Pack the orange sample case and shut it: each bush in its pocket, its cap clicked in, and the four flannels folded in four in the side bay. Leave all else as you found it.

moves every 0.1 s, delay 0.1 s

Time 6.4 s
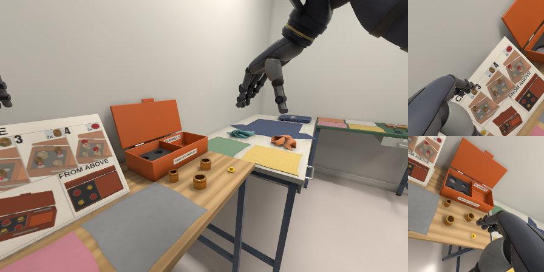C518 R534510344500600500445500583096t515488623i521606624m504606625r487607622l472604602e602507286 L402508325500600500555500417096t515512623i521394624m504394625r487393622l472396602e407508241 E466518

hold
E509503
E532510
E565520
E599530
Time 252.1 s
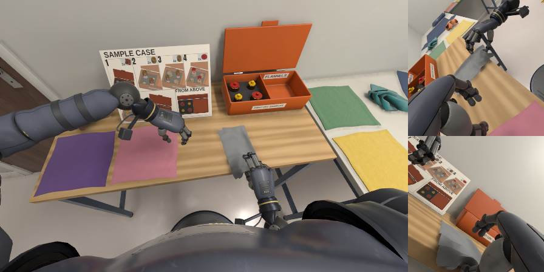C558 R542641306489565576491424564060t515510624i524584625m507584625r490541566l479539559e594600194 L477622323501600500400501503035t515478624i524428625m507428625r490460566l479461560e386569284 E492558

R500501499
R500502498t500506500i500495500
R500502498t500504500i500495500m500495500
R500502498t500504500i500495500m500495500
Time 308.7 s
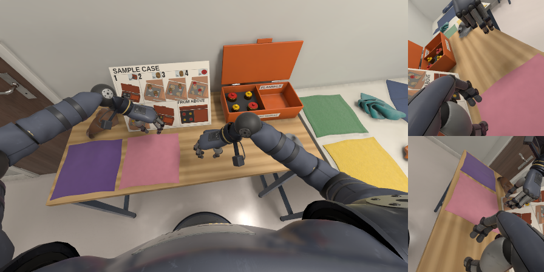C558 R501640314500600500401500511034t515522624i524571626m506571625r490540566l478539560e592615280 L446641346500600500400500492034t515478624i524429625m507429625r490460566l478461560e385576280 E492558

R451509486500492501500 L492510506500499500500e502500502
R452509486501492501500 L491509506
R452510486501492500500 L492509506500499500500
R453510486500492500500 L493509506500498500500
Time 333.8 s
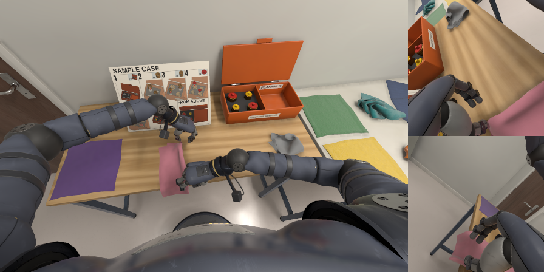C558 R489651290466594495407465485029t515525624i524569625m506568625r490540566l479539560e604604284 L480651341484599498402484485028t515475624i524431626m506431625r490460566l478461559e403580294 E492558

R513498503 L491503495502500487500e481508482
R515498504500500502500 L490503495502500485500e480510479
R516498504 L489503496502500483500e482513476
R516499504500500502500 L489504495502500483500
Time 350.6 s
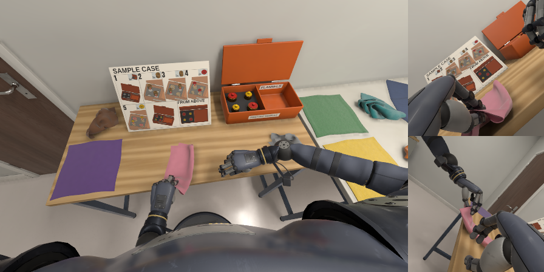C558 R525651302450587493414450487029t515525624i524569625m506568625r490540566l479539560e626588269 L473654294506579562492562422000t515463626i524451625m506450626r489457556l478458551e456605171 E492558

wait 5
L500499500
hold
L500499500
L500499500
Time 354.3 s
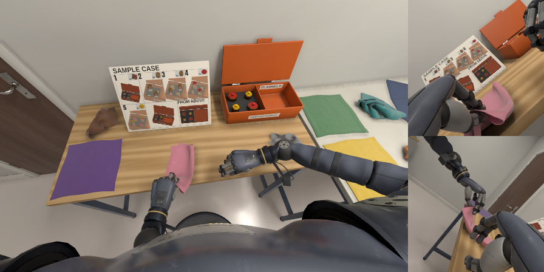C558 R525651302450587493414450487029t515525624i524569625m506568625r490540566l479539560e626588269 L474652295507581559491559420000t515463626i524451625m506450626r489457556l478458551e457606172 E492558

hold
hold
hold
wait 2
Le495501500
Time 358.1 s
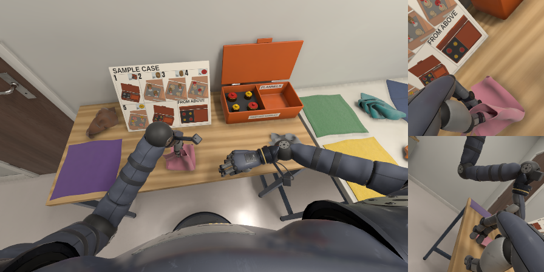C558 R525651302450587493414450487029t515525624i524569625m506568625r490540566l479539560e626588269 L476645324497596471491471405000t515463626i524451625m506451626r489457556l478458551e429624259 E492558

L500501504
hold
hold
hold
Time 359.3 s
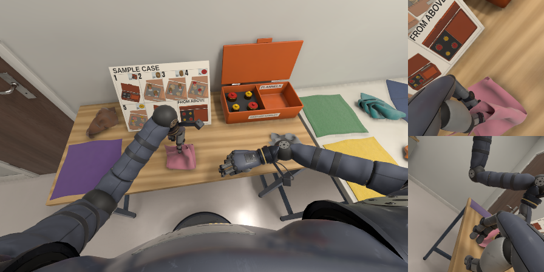C558 R525651302450587493414450487029t515525624i524569625m506568625r490540566l479539560e626588269 L477650330496588452492452413000t515463626i524451625m506451626r489457556l478458551e428617273 E492558

L501514515485500502500e506480530
L501515513486499501500e508481527
L501516512487499501500e510482524
L501516510489499501500e510483521
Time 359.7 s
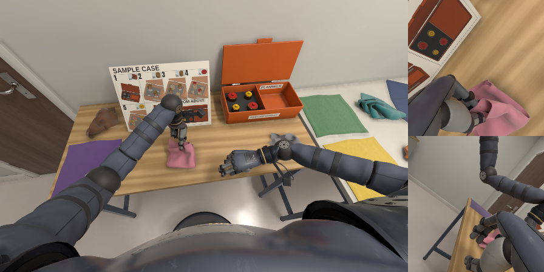C558 R525651302450587493414450487029t515525624i524569625m506568625r490540566l479539560e626588269 L477656335494575434494434425000t515463626i524451625m506451626r489457556l478458551e432609285 E492558

L501514508491499501500e509484518
L500508504495499500500e505490511
L499502501498499500500
L499500500
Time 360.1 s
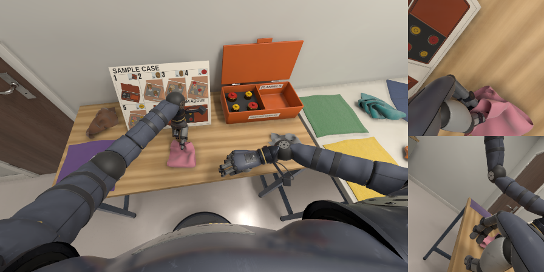C558 R525651302450587493414450487029t515525624i524569625m506568625r490540566l479539560e625588269 L477660337495567426495425434000t515463626i524451625m506452626r489457556l478458551e434604290 E492558

hold
L500500500
hold
hold
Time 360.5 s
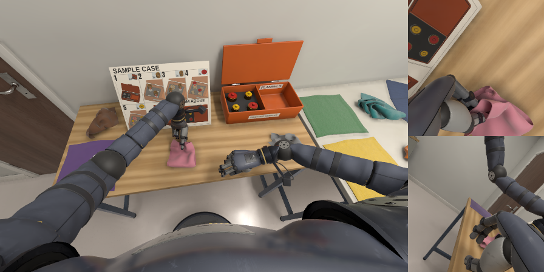C558 R525651302450587493414450487029t515525624i524569625m506568625r490540566l479539560e626588269 L477660337495567426495425434000t515463626i524451625m506452626r489457556l478458551e435604290 E492558

Lt504466483i496514493m498514490r500501501
L500499499t502484493i500498500m500500496r500500503l500501501
L500498498t501505498i501486500m500484499r500502508l500501505e494497502
L500498498t501512499i503483500m500481500r500502508l501502507e492496503
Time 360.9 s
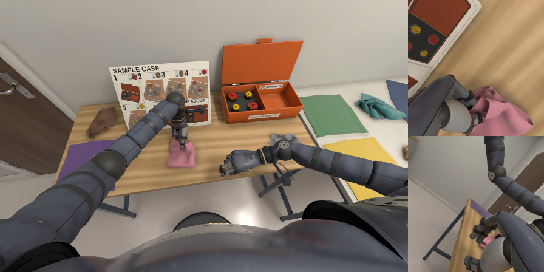C558 R525651302450587493414450487029t515525624i524569625m506568625r490540566l479539560e626588269 L477660337495567426495425434000t515462624i522448626m507449625r490457558l478459552e434604291 E492558

L499498499t500517500i501482499m499482500e494497502
L500498499t499511501i500491500m500491501r500501503l501501504
L500498499t500503501m500498501
L500498498i500501500r500500501
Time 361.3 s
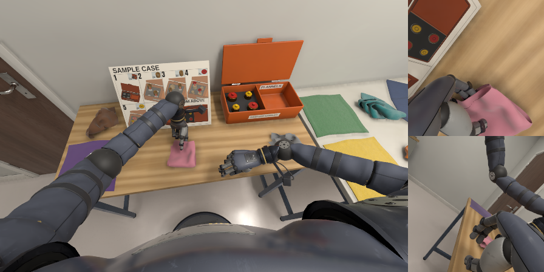C558 R525651302450587493414450487029t515525624i524569625m506568625r490540566l479539560e626588269 L477659337495567426495425433031t515476624i524430625m506430625r490460565l479461559e432603291 E492558

Lt500499500m500502500
hold
hold
hold
L500499505
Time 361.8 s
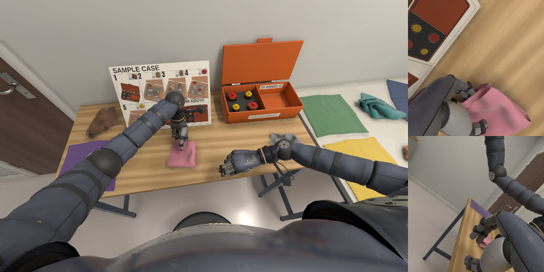C558 R525651302450587493414450487029t515525624i524569625m506568625r490540566l479539560e626588269 L477659336495567426495425434028t515475624i524431625m506432626r490460566l479461559e432603291 E492558

L501498509
L501497512
L502497512501500500500
L501494513503500500500
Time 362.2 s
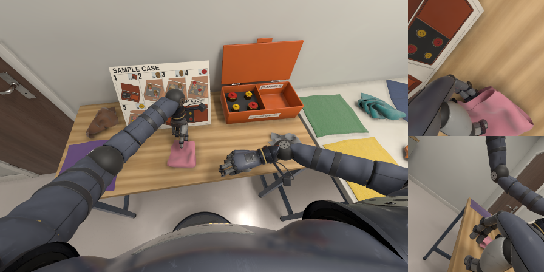C558 R525651302450587493414450487029t515525624i524569625m506568625r490540566l479539560e626588269 L477658340495567426495425434028t515475624i524431625m506432626r490460566l479461559e435601294 E492558

L501491513504500500500
L499487511506501499500
L497484508509502499500
L491481502511503498500
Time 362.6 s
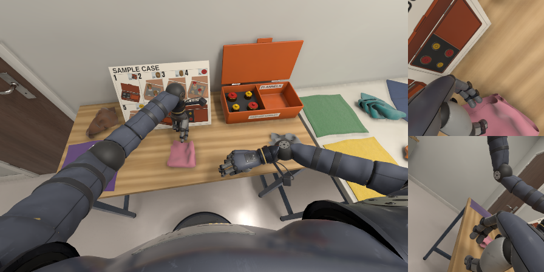C558 R525651302450587493414450487029t515525624i524569625m506568625r490540566l479539560e626588269 L477653345494572431494430428028t515475624i524431625m506432626r490460566l479461559e433599295 E492558

L487478496513504498500e465501490
L484476492514505498500e458496489
L484476491514505498500e461496487
L485477491513505498500
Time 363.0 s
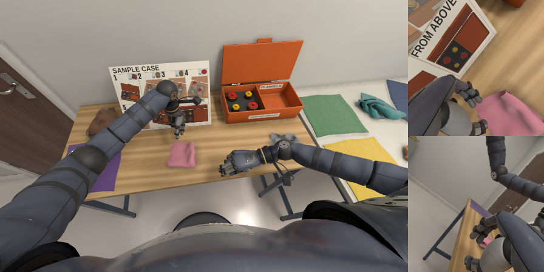C558 R525651302450586493414450487029t515525624i524569625m506568625r490540566l479539560e626588269 L472645344493584447488446417028t515475624i524431625m506432626r490459566l479461559e417599290 E492558

L488480492511505498500
L490484494509504498500
L492488496507502499500
L495493498
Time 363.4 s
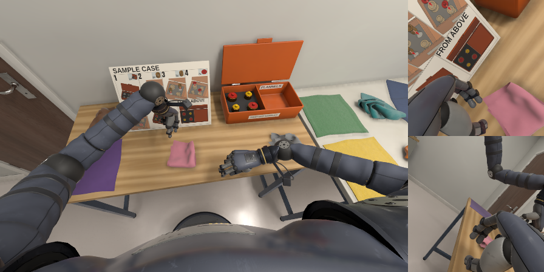C558 R525651302450586493414450487029t515525624i524569625m506568625r490540566l479539560e626588269 L467637342492592462481461410028t515475624i524431625m506432626r490459566l479461559e408599284 E492558

hold
hold
hold
R497499504t500491500i500509500m500510500 L493501497501499500500t500509500i500492500m500491500
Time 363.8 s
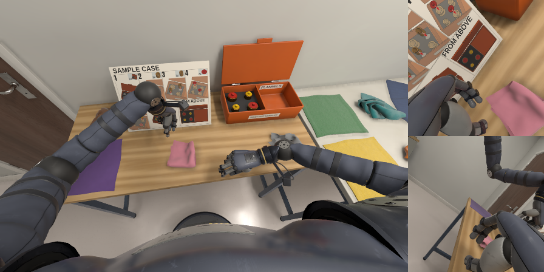C558 R525651302450587493414450487029t515525624i524569625m506568625r490540566l479539560e626588269 L466636342492593463481462409028t515475624i524431625m506432626r490459566l479461559e407598284 E492558

R493497508501500499500t500487500i500513500m500514500 L484501494503498499500t500517500i500483500m500483500
R489496511501500498500m500512500 L475502491505496499500t500524500i500476500m500476500
R486496514500501497500 L468502489506495499500t500524500i500477500m500477500
R484495518500501497500 L462502486507494499500
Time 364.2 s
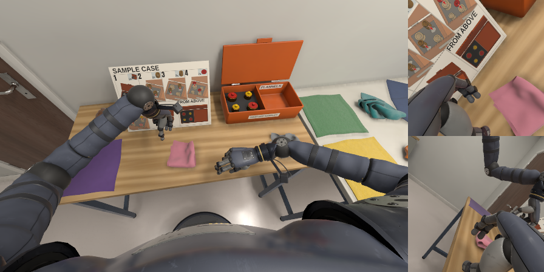C558 R522650306452587493414451487053t515513624i524581625m506581625r490540566l479539560e623590273 L459637339494595468484467407067t515494625i524411626m506412626r490459566l479461559e399599276 E492558

R483493521501501496500 L459502484508493499500
R481493521501501496500 L457503483508493499500i500498500
R480494521501502496500 L456504484508493499500
R479496520501502496500 L456507484507493500500e469484458
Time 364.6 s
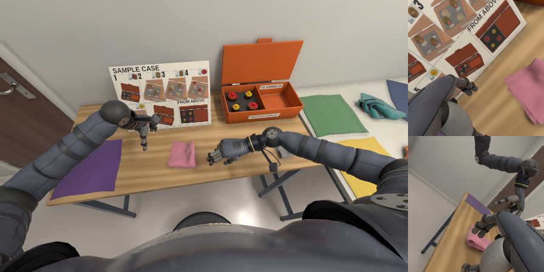C558 R514647314457590494411456488055t515512624i524581625m506582625r490540566l479539560e617592282 L441638333498598479493479402090t515506624i524401625m506401626r490459566l479461559e384596258 E492558

R477497520501502496500 L457510484507493500500e472481459
R475499519500501496500 L458513485507494500500
R473501517500501495500e477502526 L460516486506494500500
R471502516501501494500 L460518487506494500500
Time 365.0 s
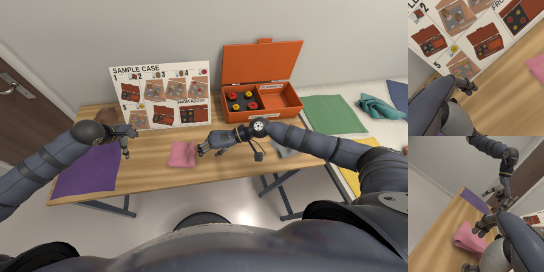C558 R504647323462592496408462490055t515512624i524581625m506582625r490540566l479539560e609594292 L423642327500599489503489401090t515506624i524400626m506401626r490459566l479461559e374588242 E492558

R471503516501502495500 L461520487506495500500
R474503514501502495500 L465519488505495500500
R478502512501501496500 L470516489504496501500
R482502509501501497500 L476512492503496501500
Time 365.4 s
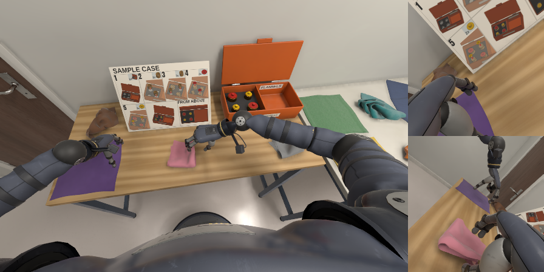C558 R493648329470595497405470491055t515512624i524581625m506582625r490540566l479539560e598595301 L408650322501600497511497401090t515506624i524400626m506401626r490459566l479461559e370581231 E492558

R487502507501501498500 L483509494502497500500
R494501503 L492505497
R499500501 L497501499
R500499500500500500500
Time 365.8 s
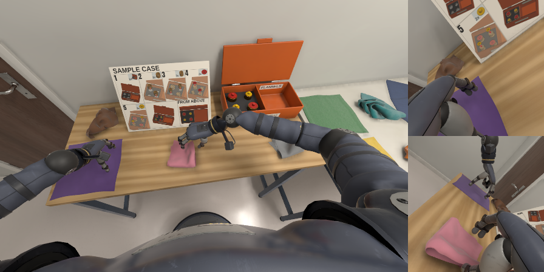C558 R489649332472596498404472492055t515512624i524581625m506582625r490540566l479539560e595595303 L402654320500600500514500401090t515506624i524400626m506401626r490459566l479461559e369579229 E492558

hold
R500501500
R500506499500500499500
R499511498500500498500
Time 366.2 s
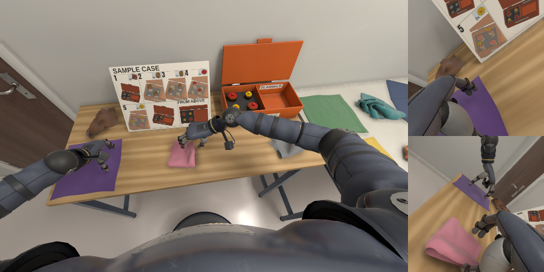C558 R489649332472596498404472492055t515512624i524581625m506582625r490540566l479539560e594596303 L402654320500600500514499401090t515506624i524400626m506401626r490459566l479461559e369579229 E492558

R499515498500501497500
R499518498500501497500
R499519498501501496500
R499519498501501496500
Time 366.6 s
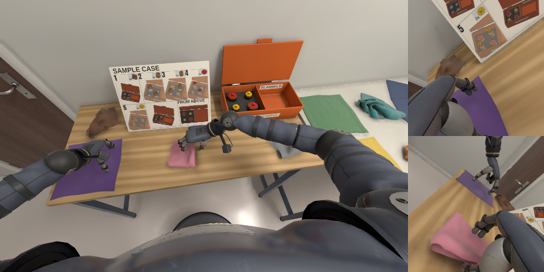C558 R488656331476597498403476493055t515512624i524581625m506582625r490540566l479539560e592598303 L402654320500600500514499401090t515506624i524400626m506401626r490460566l479461559e369579229 E492558

R499516498e494502502
R499513498500500498500
R500507499
R500503500
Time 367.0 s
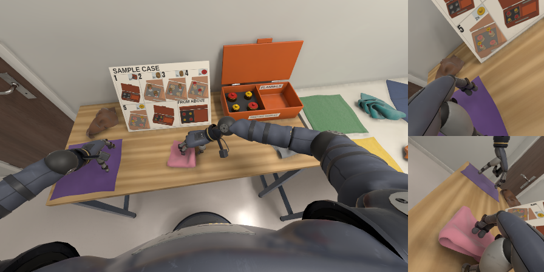C558 R488662330480598499402480493055t515512624i524581625m506582625r490540566l479539560e590598303 L402654320500600500514499401090t515506624i524400626m506401626r490459566l479461559e369579229 E492558

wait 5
Rt499499500
Rt499499501
hold
hold
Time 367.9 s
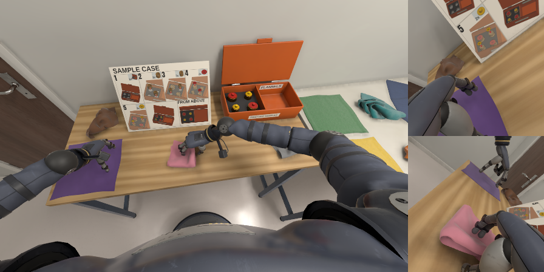C558 R488663330480598499402480493055t515512624i524581625m506582625r490540566l479539560e590598303 L402654320500600500514499401090t515506624i524400626m506401626r490459566l479461559e369579229 E492558

hold
Rt500504499i500495500m500495500
hold
Rt500504499i500495500
R500501500t500504500i500495500m500495500
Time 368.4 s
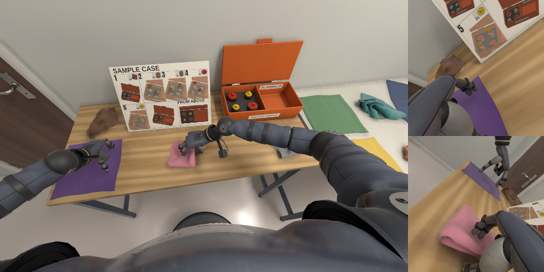C558 R488663330481598499402481493047t515515624i524577625m506578625r490540566l479539560e590598303 L402654320500600499514499401090t515506624i524400626m506401626r490459566l479461559e369579229 E492558

Rt500504500i500496500m500495500
Ri500496500
Rt500504500i500496500m500495500
Rt500504500i500496500m500496500
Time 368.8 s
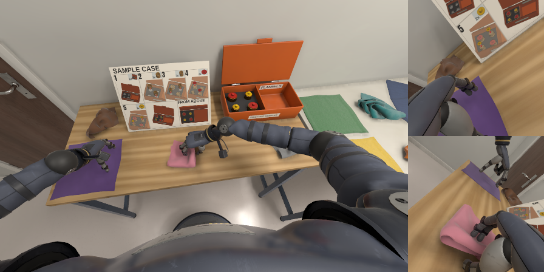C558 R488663330480598499402480493039t515519624i524572625m506573625r490540566l479539560e590599303 L402654320500600500514499401090t515506624i524400626m506401626r490459566l479461559e369579229 E492558

Ri500496500m500495500
Rt500504500i500496500m500495500
Rt499504500i500496500m500496500
Ri500496500m500495500
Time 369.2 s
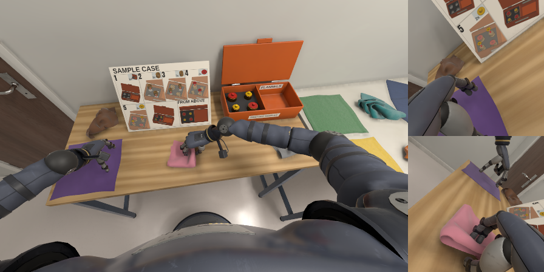C558 R488663330480598499402480493029t516523624i524567625m506567625r490540566l479539560e590599303 L402654320500600499514499401090t515506624i524400626m506401626r490459566l479461559e369579229 E492558

Rt500504500i500496500m500495500
Rt500504500i500496500m500495500
Rt500504500i500496500m500495500
Rt500504500i500496500m500495500
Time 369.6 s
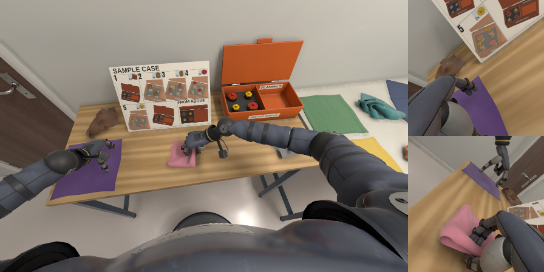C558 R488663330480598499402480493019t515528624i524563625m506561625r490540566l479539560e590599303 L402654320500600499514499401090t515506624i524400626m506401626r490459566l479461559e369579229 E492558

Rt500504500i500496500m500495500
Rt500504500i500496500m500495500
Rt500504500i500495500m500495500
Rt500504500i500495500m500495500
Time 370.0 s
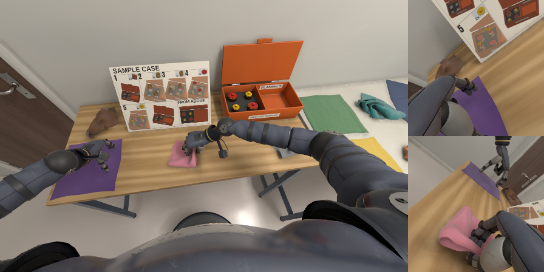C558 R488663330480598499402480493010t515532624i524558625m506555626r490540566l479539560e590599303 L402654320500600500514499401090t515506624i524400626m506401626r490459566l479461559e369579229 E492558

Rt500505500i500495500m500494500
Rt500505500i500495500m500494500
Rt500505500i500495500m500494500
R500500500t500507500i500494499m500495499
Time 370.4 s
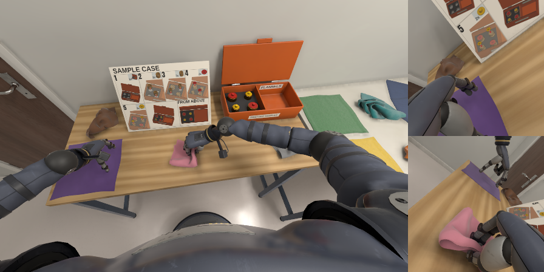C558 R488663330480598499402480493002t515535625i524553626m507551627r490540566l479539560e590599303 L402654320500600500514499401090t515506624i524400626m506401626r490459566l479461559e369579229 E492558

Rt500504499i499496499m500497498
Rt501519494i497491497m499490495r500500499l500501499
Rt503532486i495485493m497484490r500500497l500500497
Rt505541480i494481491m496480488
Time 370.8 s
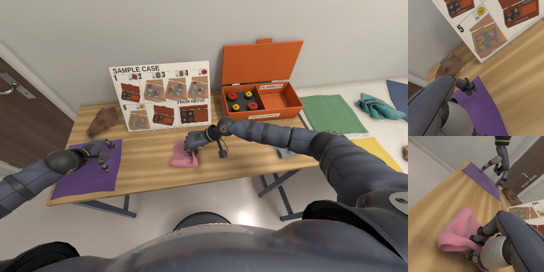C558 R488663330480598499402480493000t515535626i524550626m508550627r490540565l479539559e590599303 L402654320500600500514499401090t515506624i524400626m506401626r490459566l479461559e369579229 E492558

Rr500500497l501500497
Rt505541480i497481491r500500497l501501497
hold
Ri494482491r500500497l500500498
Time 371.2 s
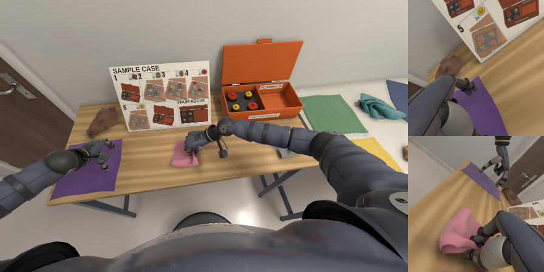C558 R488663330480598499402480493000t515535626i524549625m507550627r490540561l479540555e589599303 L402654320500600500514499401090t515506624i524400626m506401626r490460566l479461559e369579229 E492558

R499501500r500500497l500500498
Rl500500498
Rr500501498l500501498
hold
Rr500501499l500501499
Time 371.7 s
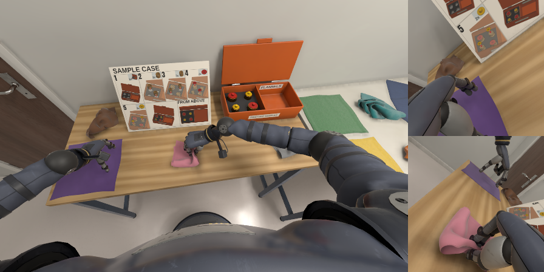C558 R488663330480598499402480493000t515535626i524550625m507550627r490541558l479541552e589599303 L402654320500600500514499401090t515506624i524400626m506401626r490459566l479461559e369579229 E492558

R499501500r499501499l500501499
hold
Rr500501499l500501499
Rr500501499
R500501499
Rr500502499
R499502500
hold
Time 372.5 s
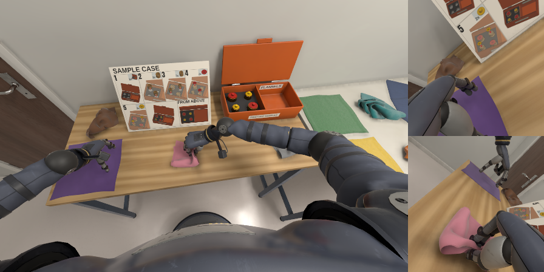C558 R487663330480598499402480493000t515535626i524550625m507550627r490543556l478542551e589599303 L402654320500600500514499401090t515506624i524400626m506401626r490460566l479461559e369579229 E492558

hold
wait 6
R500494500500500502500
R499487500500500504500
R499480501499500506500
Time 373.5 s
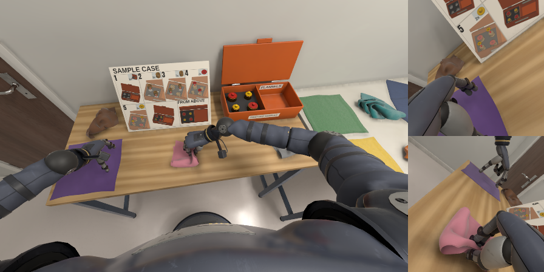C558 R487662330479598499403479493000t515535626i524550625m507550627r490543556l478542551e590599303 L402654320500600499514499401090t515506624i524400626m506401626r490459566l479461559e369579229 E492558

R499476501499500508500
R500475501500501508500
R500474501500502508500
R501475502500503507500m496480487
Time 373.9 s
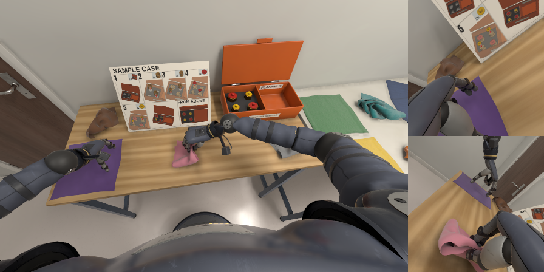C558 R486652331468595499405468494000t515535626i524550626m507550627r490543556l478542551e594598301 L402654320500600499514499401090t515506624i524400626m506401626r490459566l479461559e369579229 E492558

R503475502499504506500
R504475503500505505500
R505476503500506505500
R505476504500506505500e513491498
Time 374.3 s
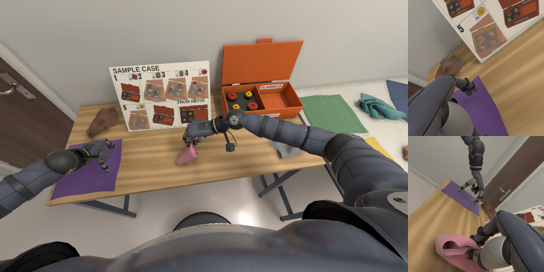C558 R487641332460592501408460500000t515535626i524550626m508550627r490543556l478542551e600595299 L402654320500600499514499401090t515506624i524400626m506401626r490459566l479461559e369579229 E492558

R505476503500506505500e513491498
R504478503500505505500e511492497
R503482503500504504500
R502490501500503502500
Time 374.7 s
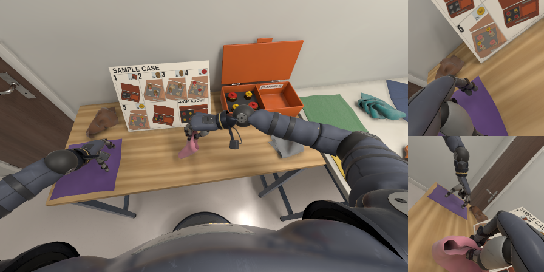C558 R489631333454589505412454508000t515535626i524550626m508550627r490543556l478542551e604592298 L402653320500600500514500401090t515506624i524400626m506401626r490459566l479461559e369579229 E492558

R501497500500501501500
hold
hold
hold
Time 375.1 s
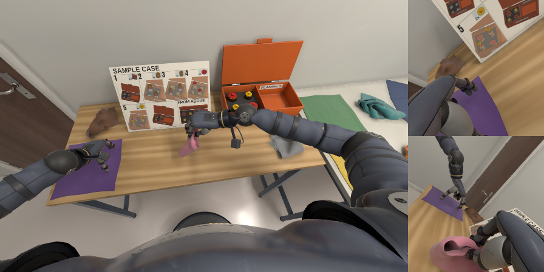C558 R489630334453588505412453509000t515535626i524550626m508550627r490543556l478542551e605592298 L402654320500600499514499401090t515506624i524400626m506401626r490459566l479461559e369579229 E492558

hold
R507497502499503499500
R514495504499506498500
R522492506499509497500
